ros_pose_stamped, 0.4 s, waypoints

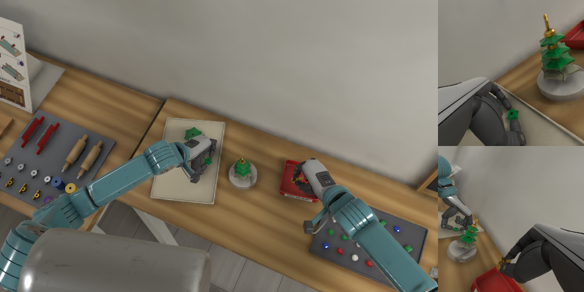R 491 -92 1021, 11 41 -91, 75 56 34, 0, tips 16 37 124, 17 54 125, 6 45 63. L 481 167 902, 2 -21 -98, -100 2 -2, 14, tips 17 -26 106, 17 -66 108, 7 -44 65. Base. Camera 68 -161 2038, 37 25 -89, 45 -89 -7
right_pose: {position: {x: 0.4910, y: -0.0918, z: 1.0206}, orientation: {x: -0.416, y: -0.883, z: -0.213, w: 0.038}}
right_gripper: {position: 0.0000}
right_thumb: {thumb_x: 0.0157, thumb_y: 0.0372, thumb_z: 0.1238}
right_index: {index_x: 0.0166, index_y: 0.0544, index_z: 0.1247}
right_middle: {middle_x: 0.0062, middle_y: 0.0448, middle_z: 0.0626}
left_pose: {position: {x: 0.4806, y: 0.1671, z: 0.9020}, orientation: {x: 0.697, y: -0.709, z: 0.081, w: 0.069}}
left_gripper: {position: 0.0141}
left_thumb: {thumb_x: 0.0173, thumb_y: -0.0261, thumb_z: 0.1064}
left_index: {index_x: 0.0173, index_y: -0.0661, index_z: 0.1081}
left_middle: {middle_x: 0.0065, middle_y: -0.0443, middle_z: 0.0653}
base: {forward: 0.0000, left: 0.0000, turn_left: 0.000}

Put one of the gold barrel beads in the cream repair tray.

right_pose: {position: {x: 0.4910, y: -0.0919, z: 1.0207}, orientation: {x: -0.416, y: -0.883, z: -0.213, w: 0.038}}
right_gripper: {position: 0.0006}
right_thumb: {thumb_x: 0.0171, thumb_y: 0.0460, thumb_z: 0.1209}
right_index: {index_x: 0.0181, index_y: 0.0451, index_z: 0.1212}
right_middle: {middle_x: 0.0062, middle_y: 0.0448, middle_z: 0.0625}
left_pose: {position: {x: 0.4810, y: 0.1651, z: 0.9215}, orientation: {x: 0.697, y: -0.709, z: 0.081, w: 0.069}}
left_gripper: {position: 0.0143}
left_thumb: {thumb_x: 0.0172, thumb_y: -0.0263, thumb_z: 0.1063}
left_index: {index_x: 0.0168, index_y: -0.0665, index_z: 0.1081}
left_middle: {middle_x: 0.0065, middle_y: -0.0437, middle_z: 0.0734}
